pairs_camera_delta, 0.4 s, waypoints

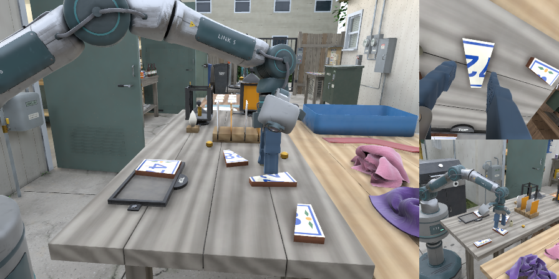R 147 70 666, -1 99 13, -2 13 -99, 63. Base. Camera 310, 0 -96 -29

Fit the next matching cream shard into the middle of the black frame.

position x=+6 y=+28 z=+11 rotation rx=+0.4 ry=+0.8 rz=+0.3
